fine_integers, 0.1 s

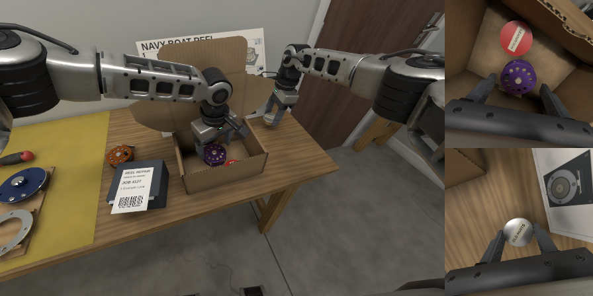R 600 -235 45, -3 13 -99, 99 14 -1, 54. L 464 -19 56, 6 3 -100, -51 86 -1, 84. Base. Head -6 49. Camera 117 -8 460, 65 -7 -76, -10 -99 0
59968,-23526,4546,-19847,-22956,-1244,5369,46417,-1917,5578,-8059,29672,172,8390,0,0,0,-1004,8619

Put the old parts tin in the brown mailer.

60039,-25956,9188,-19218,-23461,-1203,4230,44071,-1590,9170,-8070,29685,199,8390,-27,4,-4,-1023,8607
